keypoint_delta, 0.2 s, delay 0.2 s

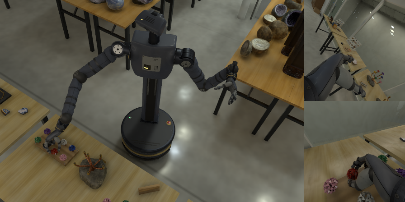R -547 1552 815, 13 80 -59, -98 0 -22, 36, tips 15 21 124, 24 72 125, 6 73 125, -10 40 63, -21 39 57. L 493 1213 1038, -78 18 -59, -61 -4 79, 96, tips 15 12 123, 21 -106 124, 4 -106 125, -13 -107 122, -28 -104 102. Base. Camera 1618, 4 78 62, 100 -5 0

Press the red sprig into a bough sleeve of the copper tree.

R500500500485500497515500503t501514497i499492499m500492498r500500495l500501496 L500500500 B500500500
